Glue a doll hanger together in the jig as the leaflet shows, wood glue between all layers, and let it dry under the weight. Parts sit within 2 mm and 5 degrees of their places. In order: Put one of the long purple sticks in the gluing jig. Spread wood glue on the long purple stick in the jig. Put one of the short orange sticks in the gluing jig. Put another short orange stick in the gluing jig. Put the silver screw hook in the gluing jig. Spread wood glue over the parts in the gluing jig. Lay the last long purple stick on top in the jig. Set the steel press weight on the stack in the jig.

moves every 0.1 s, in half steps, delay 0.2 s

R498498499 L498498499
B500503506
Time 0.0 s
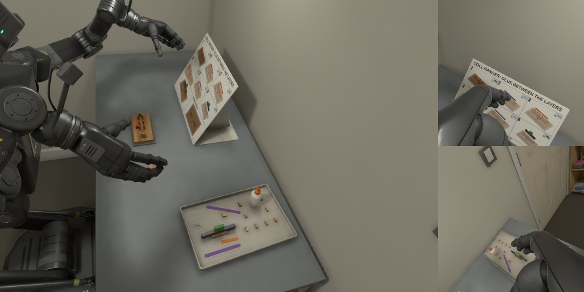C543 R478602362542554573569532435096t515488623i521606624m504606625r487607622l472604602e415596275 L475616494564561453446493416096t515512623i521394624m504394625r487393622l472396602e385639532

B501509520
R499498504 B502517538
B503524553
B503529561
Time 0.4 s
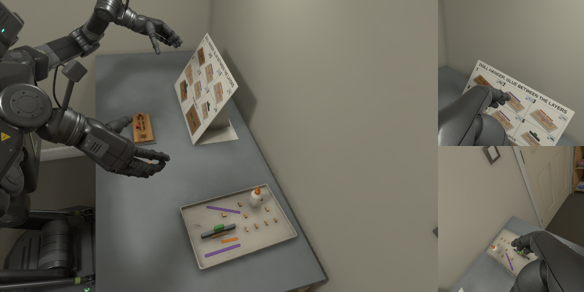C543 R478602367540554575572533438096t515488623i521606624m504606625r487607622l472604602e417596277 L471616499566561456449493414096t515512623i521394624m504394625r487393622l472396602e382639534

L498500506 B503529561
B502525554
B502518540
B501509521
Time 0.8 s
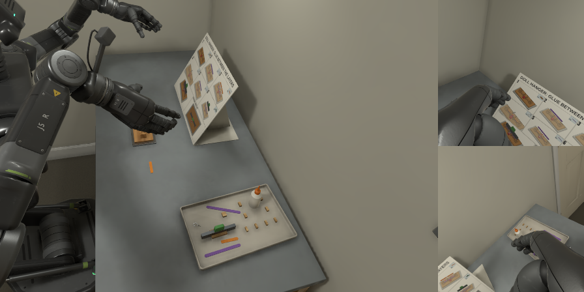C543 R479602401526554580581532451096t515488623i521606624m504606625r487607622l472604602e434596299 L449617529573561468465493407096t515512623i521394624m504394625r487393622l472396602e356639546

hold
hold
hold
hold
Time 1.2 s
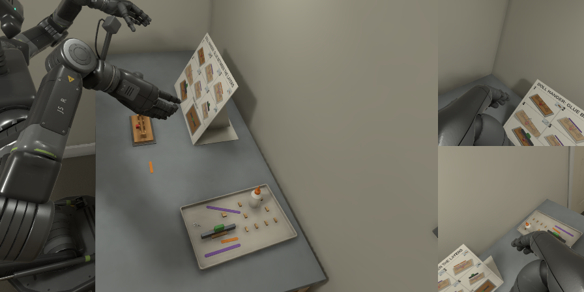C543 R478602410522554581584532456096t515488623i521606624m504606625r487607622l472604602e440597309 L441616536574561472470493405096t515512623i521394624m504394625r487393622l472396602e344639549

hold
hold
hold
hold
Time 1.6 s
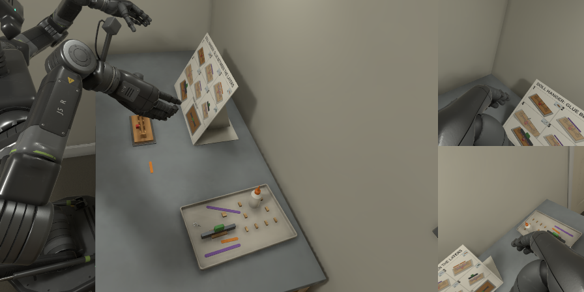C543 R478602409522554581584532456096t515488623i521606624m504606625r487607622l472604602e440596309 L441616536574561472470493405096t515512623i521394624m504394625r487393622l472396602e344639549

hold
Ri499500500m500490500r500497501
Ri497500500m500466493r500476499l501488505
Ri495500500m501445471r501442481l505457504
Ri495500500m502452457r502441455l507438480
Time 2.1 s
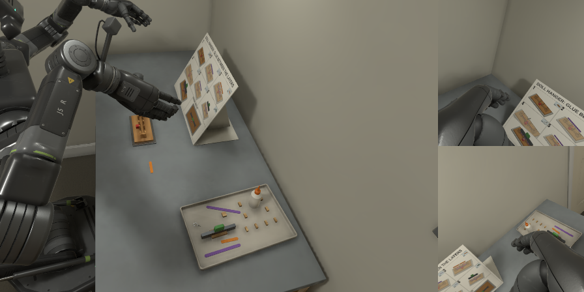C543 R478602409522554581584532456096t515488623i521606624m504606625r487607622l472604602e440596309 L441616536574561472470493405096t515512623i521394624m504394625r487393622l472396602e344639549

Rm501475462r503464451l505451456
Rl503479459
Rm501498493l501498479
Rm501499495l500502493
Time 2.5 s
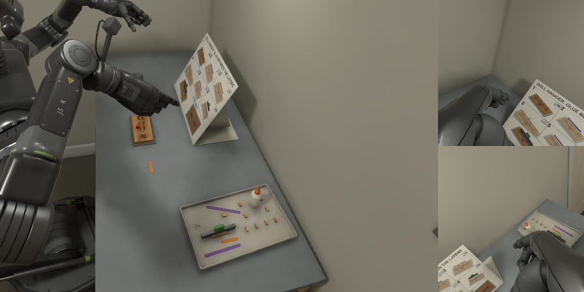C543 R478602409522554581584532456072t515488623i515605624m505545584r490541581l478540584e440596309 L441616536574561472470493405096t515512623i521394624m504394625r487393622l472396602e344639549

Rr500500498
Rt500503501i500492502r500501496l500501497
R505498497497494497500t500508502i500486502
R510500495494486494500t500511501i500484497
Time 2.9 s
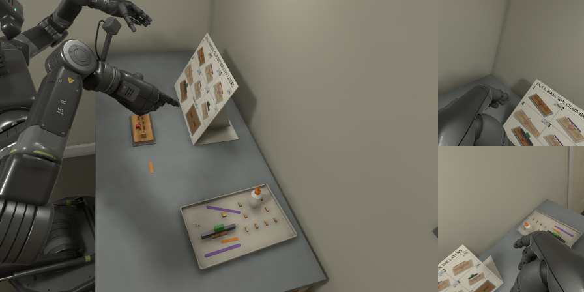C543 R478602409522554581584532456072t515488623i515605624m506543575r490540570l479539562e440596309 L441616536574561472470493405096t515512623i521394624m504394625r487393622l472396602e344639549

R517500493490478491500t500512500i500488493r500500499
R524502491487470487500t500509498i500490486
R526504490484466484500t500509493i501489486
R529508488484466484500t500512485i501490490
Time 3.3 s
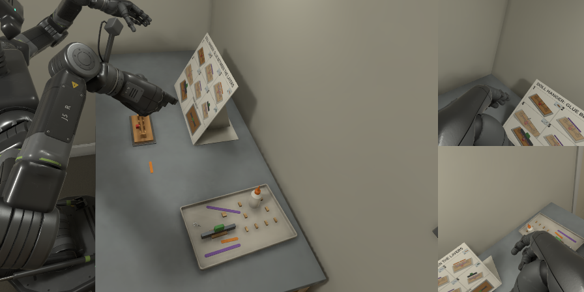C543 R479602409517556581588528462050t515499625i515586622m507543574r490541566l479539560e442600308 L441616536574561472470493405096t515512623i521394624m504394625r487393622l472396602e344639549

R529510488484468484500t500511485i501490496
R531512489484468484500t500510489i501491499
R531514489484468484500t501510495i501489500
R533518488484468484500t502510498i501495500
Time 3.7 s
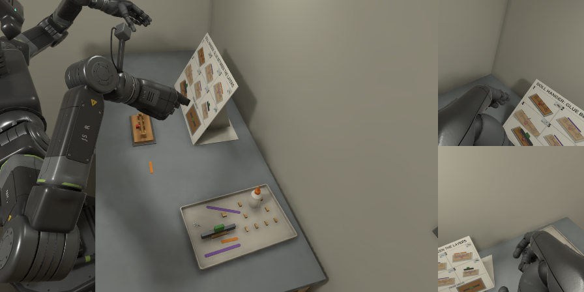C543 R485604406505564577597515481029t516514611i516573608m507543574r490540566l479539560e446611308 L441616536574561472470493405096t515512623i521394624m504394625r487393622l472396602e344639549

R533520488484466484500t502510499i501495500
R533522488486466485500t501507500
R536526486486468485500t500505500i500499500
R536528486484468484500t500500499i501495498m500500499r500500499l500500499
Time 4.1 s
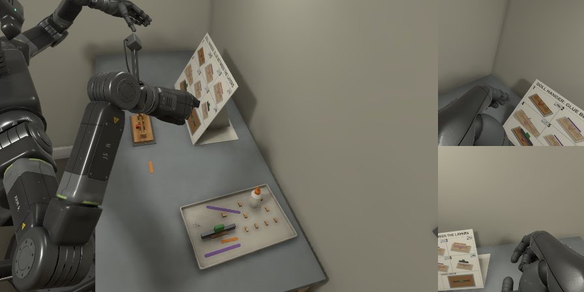C543 R491608404495572569600504503012t517526606i518564608m507543574r490540566l479539560e449620308 L441616536574561472470493405096t515512623i521394624m504394625r487393622l472396602e344639549

R538530485484468484500t500498500i500499500m500501500r500499500l500499500
R538532485484466484500t500501500i500499500r500499500
R538538485484468484500t500506498i500496498m500500499r500500498l500500499
R538540485484468484500t500501500i500501500m499500500r500501500l500501500
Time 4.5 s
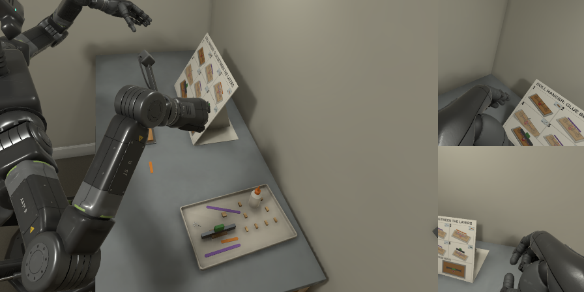C543 R499614400488580559597496526007t518529606i519560607m507543574r490540566l479539559e451624309 L441616536574561472470493405096t515512623i521394624m504394625r487393622l472396602e344639549

R540542486484468484500t500500501
R543546484484466484500m500500501r500500501
R543548484484466484500i499502501
R543552483484466484500
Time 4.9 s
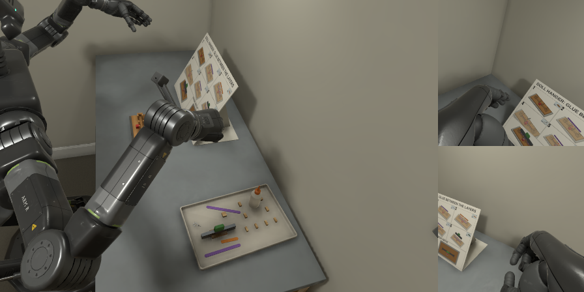C543 R507623397484587547587490548005t518532606i518560607m506544574r490540566l478539559e451623309 L441616536574561472470493405096t515512623i521394624m504394625r487393622l472396602e344639549

R543554483484468484500
R543558483484468484500
R543560483484468484500
R543564483484466484500
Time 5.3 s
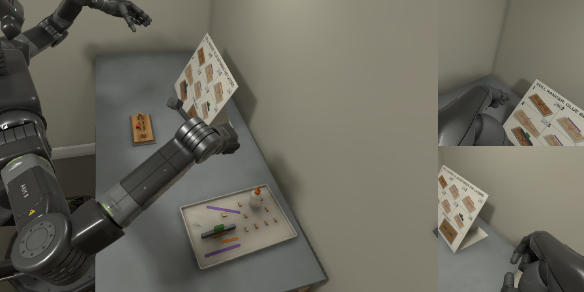C543 R515632393483592535575489565006t518532607i518562608m506544574r490540566l478540560e451614310 L441616536574561472470493405096t515512623i521394624m504394625r487393622l472396602e344639549

R545568483484466484500
R545572483485466482500
R543574483487468483500
R542580482486466485500
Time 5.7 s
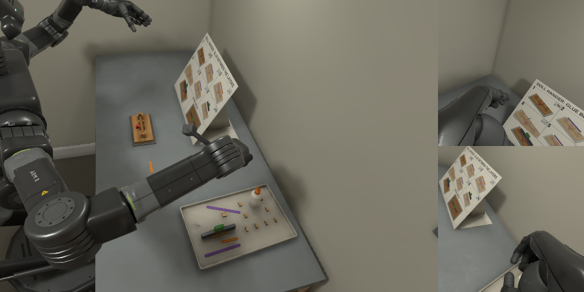C543 R525647389487597519554491584006t518532607i518562608m506544574r490540566l478540560e456607316 L441616536574561472470493405096t515512623i521394624m504394625r487393622l472396602e344639549

R539586483484466484500
R537590484484468484500
R526578490489476488500
R513560494492484491500
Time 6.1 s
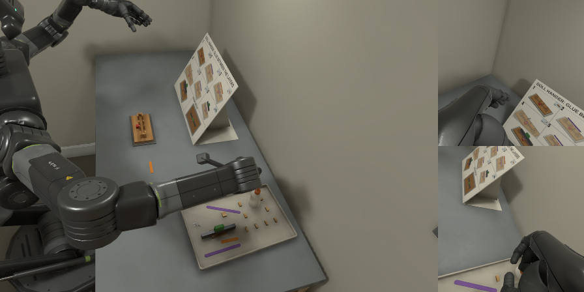C543 R533662385493599508535495593006t518532607i518562608m506544574r490540566l478540560e464606325 L441616536574561472470493405096t515512623i521394624m504394625r487393622l472396602e344639549

R503532497
R499510497
hold
hold
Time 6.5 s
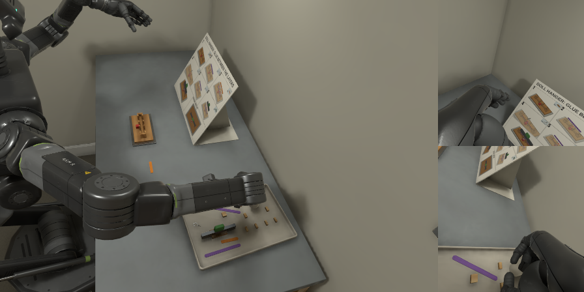C543 R539677383499600500520500598006t518532607i518562608m506544574r490540566l478540560e468610330 L441616536574561472470493405096t515512623i521394624m504394625r487393622l472396602e344639549

hold
hold
R497496501
R496494501
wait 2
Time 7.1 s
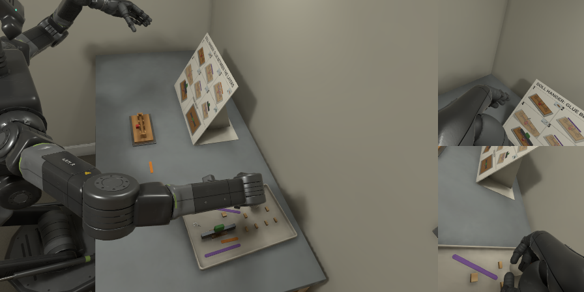C543 R539677383500600500521500598006t518532607i518562608m506544574r490540566l478540560e468610329 L441616536574561472470493405096t515512623i521394624m504394625r487393622l472396602e344639549

R497496501
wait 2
R489526503
R481558506
R481580506
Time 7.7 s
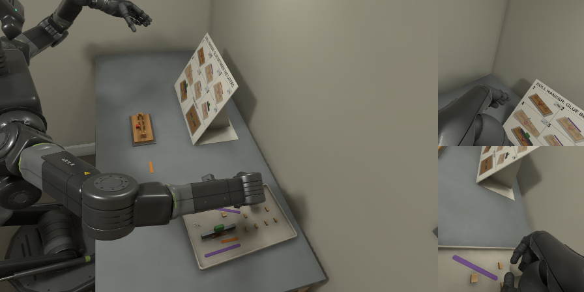C543 R538677383500600500521500598006t518532607i518562608m506544574r490540566l478540560e468610329 L441616536574561472470493405096t515512623i521394624m504394625r487393622l472396602e344639549

R488574505
R494548500
hold
hold
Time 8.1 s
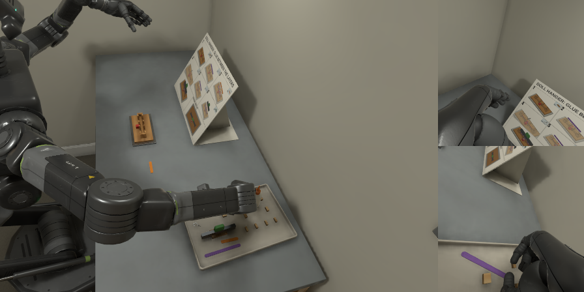C543 R536690384500600500520500598006t518532607i518562608m506544574r490540566l478540560e469614329 L441616536574561472470493405096t515512623i521394624m504394625r487393622l472396602e344639549

R497496501
hold
R497500501
R498504499
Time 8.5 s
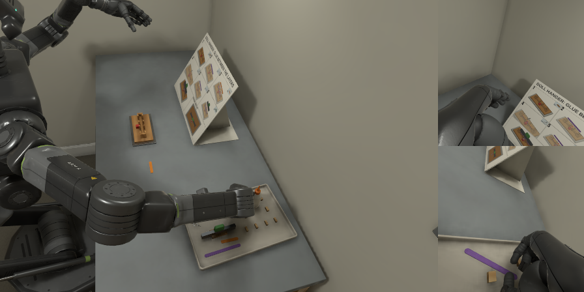C543 R536693384500600500521500598006t518532607i518562608m506544574r490540566l478540560e469615330 L441616536574561472470493405096t515512623i521394624m504394625r487393622l472396602e344639549

R496506499
R496508499
R496508499
R498508499
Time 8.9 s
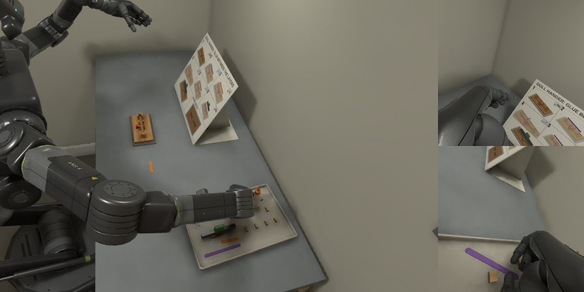C543 R535694384500600500521500598006t518532607i518562608m506544574r490540566l478540560e470615330 L441616536574561472470493405096t515512623i521394624m504394625r487393622l472396602e344639549

R500508500501498498500
R498508499
R498508499500500500500
R497506501
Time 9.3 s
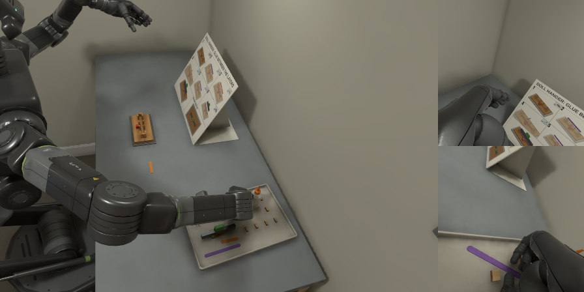C543 R535696384500600500521500598006t518532607i518562608m506544574r490540566l478540560e470616330 L441616536574561472470493405096t515512623i521394624m504394625r487393622l472396602e344639549

R497506501
R497508501
R498508499
R498508499
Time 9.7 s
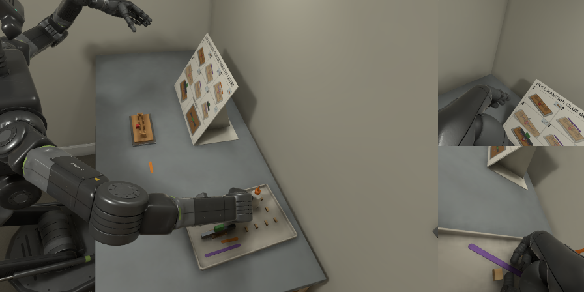C543 R535698384500600500520500598006t518532607i518562608m506544574r490540566l478540560e470617331 L441616536574561472470493405096t515512623i521394624m504394625r487393622l472396602e344639549

R498496499
hold
hold
hold
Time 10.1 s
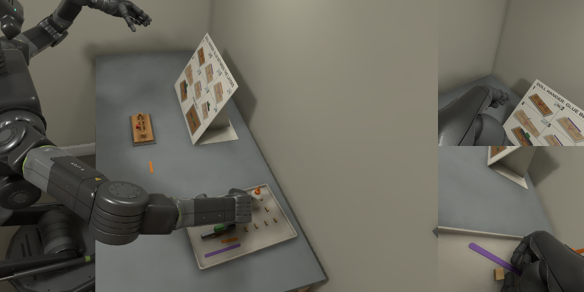C543 R535699384500600500520500598006t518532606i518562607m506544574r490540566l478540560e471618331 L441616536574561472470493405096t515512623i521394624m504394625r487393622l472396602e344639549

hold
hold
Rt500505500i501495500
hold
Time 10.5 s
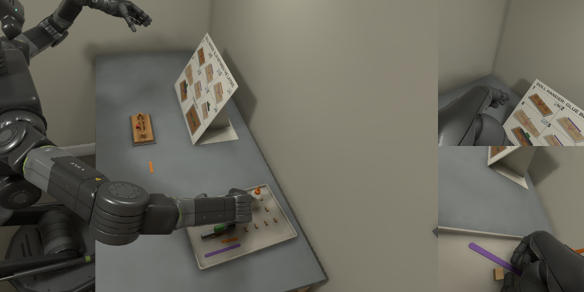C543 R535699384500600500520500598006t518532607i518562608m506544574r490540566l478540560e471617331 L441616536574561472470493405096t515512623i521394624m504394625r487393622l472396602e344639549

Ri501495500
Ri500495500
Ri500495500
Rt500498499i500499499
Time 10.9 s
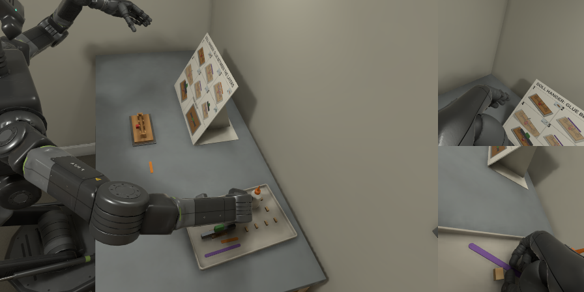C543 R535699384500600500520500598000t518536607i519557608m506544574r490540566l478540560e471617331 L441616536574561472470493405096t515512623i521394624m504394625r487393622l472396602e344639549

Rt501502497i501497497m500500498r500500498l501500499
Rt501505496i501496496m500500497r500500497l501500497
R498494499i501495497m500500497
R497486501t500507497i501494497m500500497r500500497l501500497
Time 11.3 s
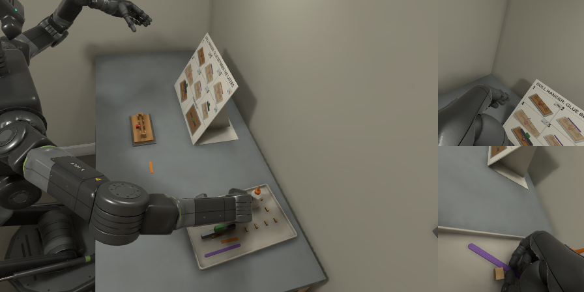C543 R535699384500600500520500598000t518535606i519555607m506544573r490540565l479540559e471617331 L441616536574561472470493405096t515512623i521394624m504394625r487393622l472396602e344639549

R497476501m500500497r500500497
R498466499m500500497r500500497l500500498
R498466499m500500497r500500497l500500498
R498478499
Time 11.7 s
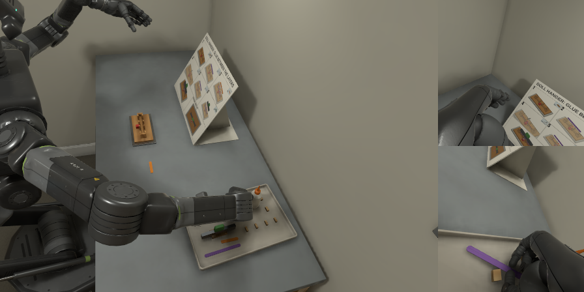C543 R535697384500600500520500598000t518535606i519555607m507544570r490540562l479540556e470617330 L441616536574561472470493405096t515512623i521394624m504394625r487393622l472396602e344639549

Rm500500497r500501497l500501498
hold
Rm500500497l500501498
R496494499i501494498m500501498r499501499
